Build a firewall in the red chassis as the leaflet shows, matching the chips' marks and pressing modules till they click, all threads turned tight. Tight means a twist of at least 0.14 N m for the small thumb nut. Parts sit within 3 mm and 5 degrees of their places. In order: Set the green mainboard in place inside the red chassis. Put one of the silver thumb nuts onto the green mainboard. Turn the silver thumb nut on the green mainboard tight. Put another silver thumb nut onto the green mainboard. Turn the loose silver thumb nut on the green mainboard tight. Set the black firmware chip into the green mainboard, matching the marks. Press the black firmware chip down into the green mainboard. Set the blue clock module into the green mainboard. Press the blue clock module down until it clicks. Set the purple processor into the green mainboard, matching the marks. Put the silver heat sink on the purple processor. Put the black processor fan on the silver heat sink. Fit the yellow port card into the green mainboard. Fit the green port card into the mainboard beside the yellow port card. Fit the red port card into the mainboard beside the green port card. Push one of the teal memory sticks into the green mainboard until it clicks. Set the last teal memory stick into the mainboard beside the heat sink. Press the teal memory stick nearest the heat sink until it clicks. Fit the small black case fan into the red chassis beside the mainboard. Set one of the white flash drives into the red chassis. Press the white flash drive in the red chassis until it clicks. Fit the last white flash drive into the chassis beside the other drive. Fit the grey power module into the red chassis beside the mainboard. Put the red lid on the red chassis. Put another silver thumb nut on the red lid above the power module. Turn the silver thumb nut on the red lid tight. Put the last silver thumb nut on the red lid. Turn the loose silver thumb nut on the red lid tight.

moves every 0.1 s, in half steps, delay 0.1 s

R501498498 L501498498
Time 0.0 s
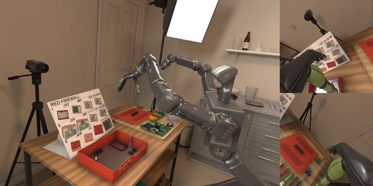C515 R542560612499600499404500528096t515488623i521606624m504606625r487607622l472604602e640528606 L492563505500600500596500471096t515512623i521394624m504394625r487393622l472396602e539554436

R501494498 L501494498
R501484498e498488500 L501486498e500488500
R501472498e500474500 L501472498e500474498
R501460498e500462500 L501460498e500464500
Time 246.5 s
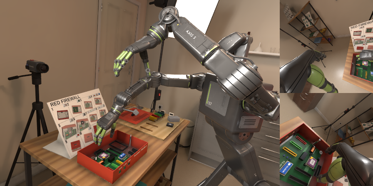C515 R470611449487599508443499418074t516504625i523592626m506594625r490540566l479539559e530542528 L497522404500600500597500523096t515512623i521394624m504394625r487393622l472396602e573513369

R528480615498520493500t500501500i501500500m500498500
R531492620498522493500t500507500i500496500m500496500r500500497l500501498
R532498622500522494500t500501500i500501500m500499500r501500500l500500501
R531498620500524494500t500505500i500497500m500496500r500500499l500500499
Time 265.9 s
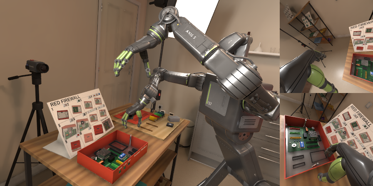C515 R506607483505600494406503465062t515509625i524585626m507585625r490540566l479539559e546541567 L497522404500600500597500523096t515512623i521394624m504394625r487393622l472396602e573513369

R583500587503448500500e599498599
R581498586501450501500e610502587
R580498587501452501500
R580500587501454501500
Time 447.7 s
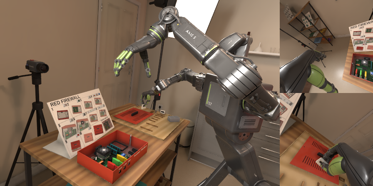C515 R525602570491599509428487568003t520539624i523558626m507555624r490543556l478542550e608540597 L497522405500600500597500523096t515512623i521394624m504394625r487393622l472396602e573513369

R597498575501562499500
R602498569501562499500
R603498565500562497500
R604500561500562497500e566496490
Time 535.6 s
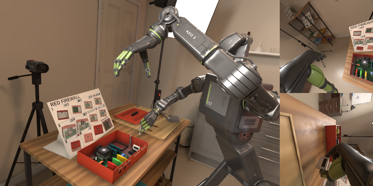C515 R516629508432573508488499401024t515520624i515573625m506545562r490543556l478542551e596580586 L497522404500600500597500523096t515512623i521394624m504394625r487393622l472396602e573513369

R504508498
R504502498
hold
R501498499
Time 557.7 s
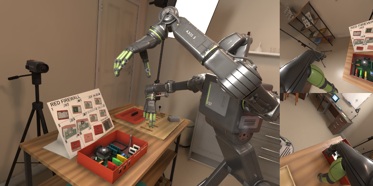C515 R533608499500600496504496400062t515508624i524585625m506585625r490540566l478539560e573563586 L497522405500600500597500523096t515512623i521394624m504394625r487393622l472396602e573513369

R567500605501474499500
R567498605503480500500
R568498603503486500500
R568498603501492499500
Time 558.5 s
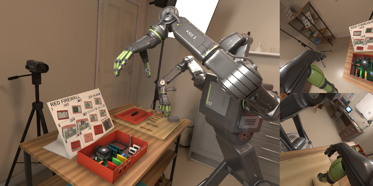C515 R561609545500600498520498402062t515508624i524585625m506585625r490540566l478539560e605513592 L497522404500600500597500523096t515512623i521394624m504394625r487393622l472396602e573513369

R565498603503502500500
R567498602
R567502602503496500500
R564514599503490500500
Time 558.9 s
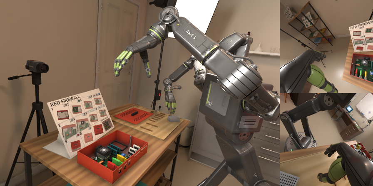C515 R575609568499600498520499402062t515508624i524585625m506585625r490540566l478539559e617507589 L497522404500600500597500523096t515512623i521394624m504394625r487393622l472396602e573513369

R559528592503486500500e521522506
R548544574503486500500e506534514
R536556555501488499500e498546520
R523556532e492546520
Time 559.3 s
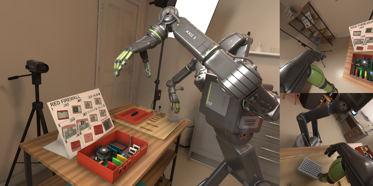C515 R586618584499600499528499404062t515508624i524585625m506585625r490540566l478539560e620513591 L498522405500600500597500523096t515512623i521394624m504394625r487393622l472396602e573513369

R510548512503496500500e486536515
R503526503e490520507
R501506499
hold
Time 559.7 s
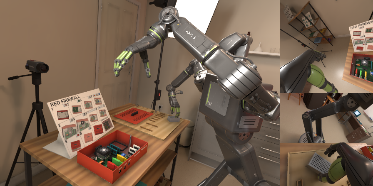C515 R587625586499600500530500405062t515508624i524585625m506585625r490540566l478539559e619518593 L497522404500600500597500523096t515512623i521394624m504394625r487393622l472396602e573514369

hold
R501512499
R500526500501500499500
R500530500
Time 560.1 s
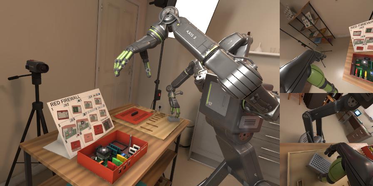C515 R587628586500600500530500405062t515508624i524585625m506585625r490540566l478539560e617520594 L498522404500600500597500523096t515512623i521394624m504394625r487393622l472396602e573513369

R500526500
R501514499
hold
hold
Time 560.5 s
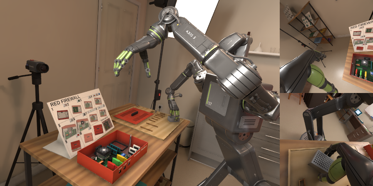C515 R587632587500600500530500405062t515508624i524585625m506585625r490540566l478539560e615522595 L497522405500600500597500523096t515512623i521394624m504394625r487393622l472396602e573513369

hold
hold
Rt500514500i500487500m500488500
hold
Rt500513500i500488500m500488500
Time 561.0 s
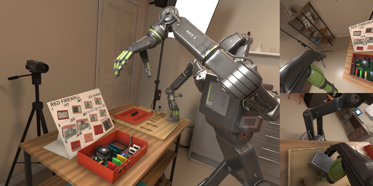C515 R587632587500600500530500405051t515514624i524579625m506580625r490540566l478539560e615522594 L497522405500600500597500523096t515512623i521394624m504394625r487393622l472396602e573514369

Rt500506499i500498499m500499499r500500499
Rt502525495i499490498m500491497r500500497l501501498
Rt504541487i498482496m499484494
R503496497t504544484i498479495m499480493r500500497l501501497
R503494497t505545482i497475494m499476492r500500497
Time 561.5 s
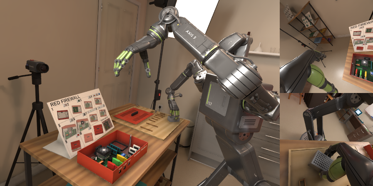C515 R587632587500600500530500405044t515518624i524577625m506577625r490540564l479540558e615522594 L497522405500600500597500523096t515512623i521394624m504394625r487393622l472396602e573514369

R501488499i498474493l500500498
R501482499r500500497l500500498
R501476499t504544482l500500498
R503466497
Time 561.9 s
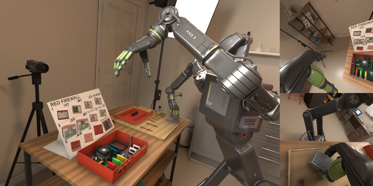C515 R587629587500600500530500405043t516519624i524577625m506577625r490540560l479540555e617521594 L497522405500600500597500523096t515512623i521394624m504394625r487393622l472396602e573514369

R503458497t504542484i497476494m500478492r500501497l500501498
R501456499t503540485i497477494m500479493l500501498
R501466499t503539486i497478495l500501498
Rt503537487m499480494r500501498l500501498
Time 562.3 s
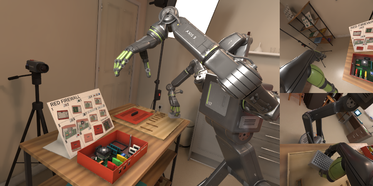C515 R587621586500600500530500405044t516519624i524577625m507577625r490541558l478541553e621516592 L497522404500600500597500523096t515512623i521394624m504394625r487393622l472396602e573514369

Ri498479495
hold
Rt503537488m499481494r500502499
R500482497
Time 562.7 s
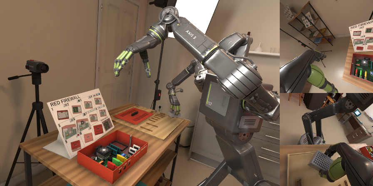C515 R587621587500600500530500405044t515518624i524577625m506577625r490542556l478542551e621516592 L497522405500600500597500523096t515512623i521394624m504394625r487393622l472396602e573513369

R498460493
R486442479500504500500
R467432459500506500500e508468486
R446438437500506500500
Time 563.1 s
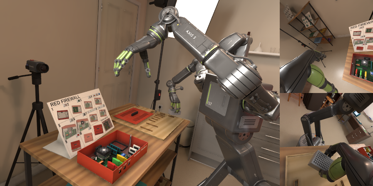C515 R584612584500600500528500404044t515518624i524577625m506577625r490543555l478542551e624511589 L498522405500600500597500523096t515512623i521394624m504394625r487393622l472396602e573513369

R432456421500506500500
R421476411499504501500t503538487m500480494
R420490407
R420496407
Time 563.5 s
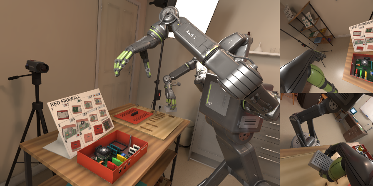C515 R569604566500600500525500403044t515518624i524577625m506577625r490543555l478542551e616512591 L497522404500600500597500523096t515512623i521394624m504394625r487393622l472396602e573513369

R420496407
R421496406499502501500
R421496406499504501500
R421496406500506500500
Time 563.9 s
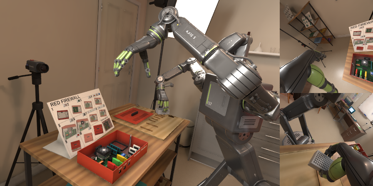C515 R551604546500600500525500403044t515518624i524577625m506577625r490543555l478542551e601525595 L497522405500600500597500523096t515512623i521394624m504394625r487393622l472396602e573513369

R421496406501510501500
R420498407500516503500
R420496407499520501500
R420496407499522501500
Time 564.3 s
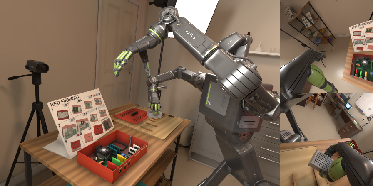C515 R533604526501600500516500401044t515518624i524577625m506577625r490543555l478542551e582546593 L497522405500600500597500523096t515512623i521394624m504394625r487393622l472396602e573513369

R421496406500526503500
R421496406500530503500
R421496406500532503500
R420496407501534501500
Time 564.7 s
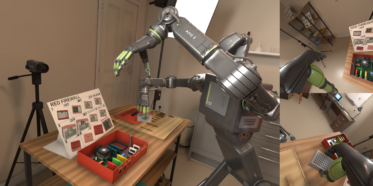C515 R515604506501600500496500400044t515518624i524577625m506577625r490543555l478542551e564563580 L497522404500600500597500523096t515512623i521394624m504394625r487393622l472396602e573513369

R420496407501536501500
R420500407500538503500
R420506407500542503500
R426518413500540503500
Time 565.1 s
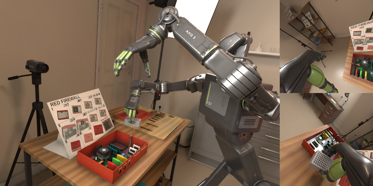C515 R497604486501600500469500405044t515518624i524577625m506577625r490543555l478542551e549570563 L497522404500600500597500523096t515512623i521394624m504394625r487393622l472396602e573513369

R434540424500536503500
R454562447500526503500e479522446
R481576477500512503500
R499576499
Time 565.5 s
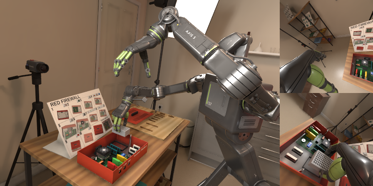C515 R485614471501600500448500415044t515518624i524577625m506577625r490543555l478542551e544575550 L497522404500600500597500523096t515512623i521394624m504394625r487393622l472396602e573513369

R503566506
R502542504
hold
R503500500
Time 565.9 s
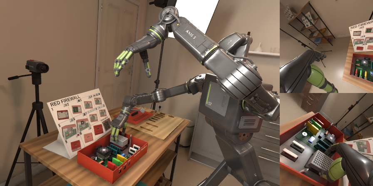C515 R485627472500600500448500415044t515518624i524577625m506577625r490543555l478542551e546579550 L497522404500600500597500523096t515512623i521394624m504394625r487393622l472396602e573513369

hold
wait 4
R503496500
hold
hold
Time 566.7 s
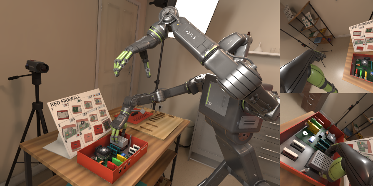C515 R485627472500600500448500415044t515518624i524577625m506577625r490543555l478542551e546579550 L497522404500600500597500523096t515512623i521394624m504394625r487393622l472396602e573513369

R501502501500502500500
R503508503
R501508501
R501506501
hold
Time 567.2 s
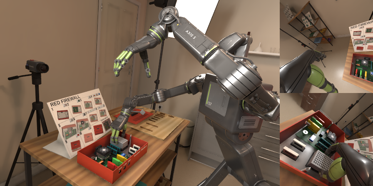C515 R485629472500600500447500415044t515518624i524577625m506577625r490543555l478542551e547580550 L497522404500600500597500523096t515512623i521394624m504394625r487393622l472396602e573513369

R504498498501500501500
hold
R501496499
hold
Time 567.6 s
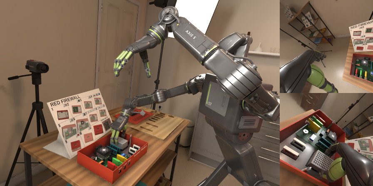C515 R485629472500600500447500415044t515518624i524577625m506577625r490543555l478542551e547580550 L497522404500600500597500523096t515512623i521394624m504394625r487393622l472396602e573513369

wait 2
R501498499
R501502499
R503504500
R503506500
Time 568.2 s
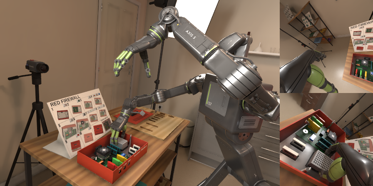C515 R485630472500600500447500415044t516518624i524577625m507577625r490543555l478542551e547580549 L498522404500600500597500523096t515512623i521394624m504394625r487393622l472396602e573513369

R503510500
R501514501
R501520501
R503524500
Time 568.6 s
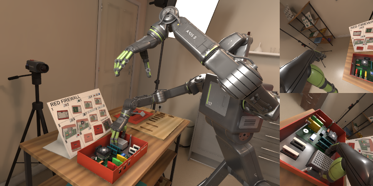C515 R485631472499600500447500415044t516518624i524576625m507576625r490543555l478542551e547581549 L498522404500600500597500523096t515512623i521394624m504394625r487393622l472396602e573513369

R503528500
R503526503t504540486i498480496
R503524503t504542486m499481494
Rt504544484i498479495m499480493
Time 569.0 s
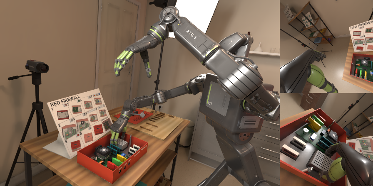C515 R484632472499600500447499415044t516517624i524575625m506575625r490543555l478542551e547581548 L498522404500600500597500523096t515512623i521394624m504394625r487393622l472396602e573513369

Rt504545483i498478495m499480493
R504518504
R504510504t504545484
R503504503
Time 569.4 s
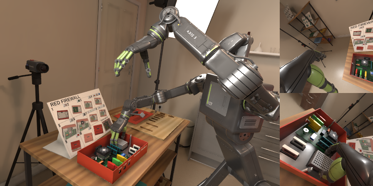C515 R484632472500600500447500415043t516517624i524575625m506575625r490543555l478542551e547581548 L498522404500600500597500523096t515512623i521394624m504394625r487393622l472396602e573513369

R503502503
R503500503t504543485i497480495m499481494
R503500503500500500500t503541486m499482494
Rt503539487i498481495
R503502503m500482494
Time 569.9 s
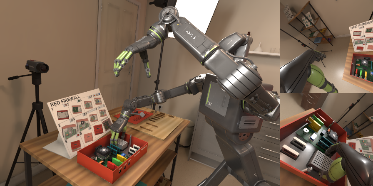C515 R484632472500600500447500415044t515517624i524575625m506575625r490543555l478542551e547581549 L497522404500600500597500523096t515512623i521394624m504394625r487393622l472396602e573513369

R503500503t503538488i498481496
R503498503
R503494503
R503490503
hold
R503490500
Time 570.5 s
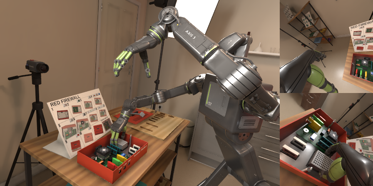C515 R485631472500600500447500415044t515517624i524576626m506576625r490543555l478542551e547581549 L497522404500600500597500523096t515512623i521394624m504394625r487393622l472396602e573513369

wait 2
Rt503536489
Rt502528493i499485497m499486496
Rt500510499i500495499m500495499
Rt500499500i500501500m500501500
Rt500497500i500503500m500503500
Rt500495500i500504500m500504500
Rt500491500i500508500m500508500r500498504l501498504
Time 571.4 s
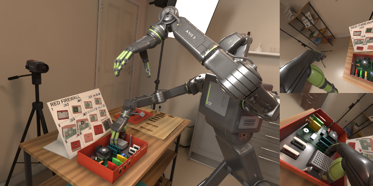C515 R485631472500600500447500415049t515515624i524579626m506579626r490543555l478542551e547581549 L497522404500600500597500523096t515512623i521394624m504394625r487393622l472396602e573513369

Rt500494500l500499503
Rt500498500i500501500m500501500r500498507l501498506
R501496499l500499503
R503486500r500500502l500500503
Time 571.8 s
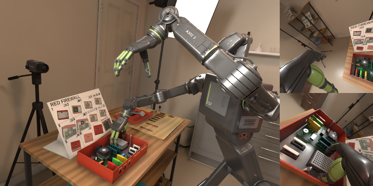C515 R485631472500600500447500415061t515509625i524585626m506585626r490541561l478540556e547581549 L497522404500600500597500523096t515512623i521394624m504394625r487393622l472396602e573513369

R503472500t500501500r500500502l500500502
R503460500r500500502
R501452499
R501450501r500500502l501500501
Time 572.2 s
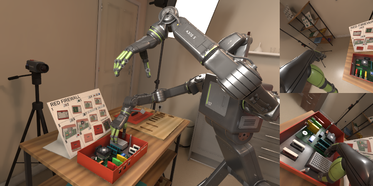C515 R485624472500600500447500415058t515510625i524583626m506583626r490541564l478539558e546578550 L497522404500600500597500523096t515512623i521394624m504394625r487393622l472396602e573513369

R501452501
R503470500r500499501l500500501
hold
R501498499
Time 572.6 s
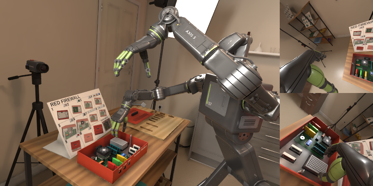C515 R485617472500600500447500415058t515510624i524583626m506583626r490540566l479539559e545576551 L497522404500600500597500523096t515512623i521394624m504394625r487393622l472396602e573513369

hold
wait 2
Ri500501500m500499499
Rt500495501i498507501m499489496
Rt500487500i495515500m499470480
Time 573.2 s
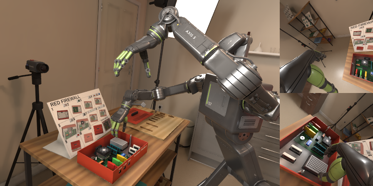C515 R485617472500600500447500415058t515510625i524584626m506582625r490540566l478539559e545576551 L497522404500600500597500523096t515512623i521394624m504394625r487393622l472396602e573513369

Rt500481499i494518499m499464462
Rt500483498i494515497m500473458
Rt500489498m500491472
Ri497503499m501497489
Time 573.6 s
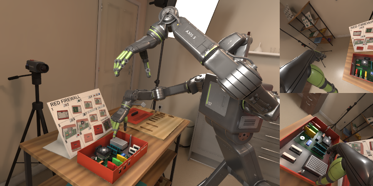C515 R485617472500600500447500415069t515490624i517603625m505544584r490540566l478539559e545576551 L497522404500600500597500523096t515512623i521394624m504394625r487393622l472396602e573513369

Rm501499494
Rm501499496
hold
R503488506
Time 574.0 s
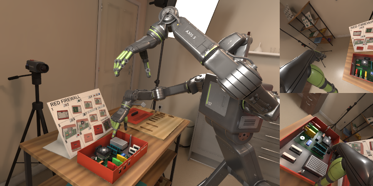C515 R485617472500600500447500415072t515488623i515606624m506543575r490540566l478539559e545576551 L497522404500600500597500523096t515512623i521394624m504394625r487393622l472396602e573513369

R506470517
R509458541500498500500
R514462567
R517474591500498500500
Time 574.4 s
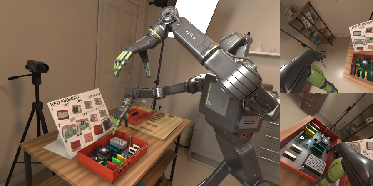C515 R486611478500600500448500415072t515488623i515606624m506543575r490540566l478539559e547573558 L497522404500600500597500523096t515512623i521394624m504394625r487393622l472396602e573513369

R520486608500496500500e544474576
R520490614e551468577
R522494615
R520496614
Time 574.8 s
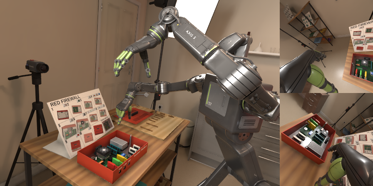C515 R490608502499600500449500414072t515488623i515606624m506543575r490540566l478539559e559566575 L497522405500600500597500523096t515512623i521394624m504394625r487393622l472396602e573513369

R520500614
R520498614499502499500
R522498615
R522498615
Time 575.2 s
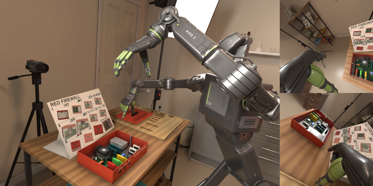C515 R494608527500600499449499414072t515488623i515606624m506543575r490540566l478539559e572558586 L497522405500600500597500523096t515512623i521394624m504394625r487393622l472396602e573513369

R522498615501502499500
R522496612
R522498612500502500500
R522498615
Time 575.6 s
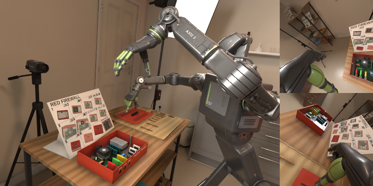C515 R498608552500600499448499415072t515488623i515606624m506543575r490540566l478539559e581549592 L497522405500600500597500523096t515512623i521394624m504394625r487393622l472396602e573513369

R522500615
R522508609
R521522604
R518538590503498500500
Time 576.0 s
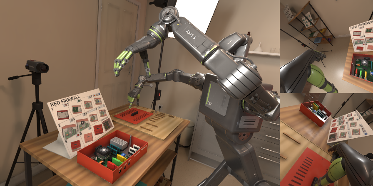C515 R502610577499600499447498415072t515488623i515606624m506543575r490540566l478539559e584544593 L497522405500600500597500523096t515512623i521394624m504394625r487393622l472396602e573513369

R514550567
R510554542
R508548521
R505534507
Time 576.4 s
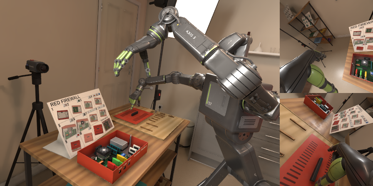C515 R504621590499600499448499415072t515488623i515606624m506543575r490540566l478539559e582551592 L497522405500600500597500523096t515512623i521394624m504394625r487393622l472396602e573514369

R504514501
R503500500500500500500
hold
hold
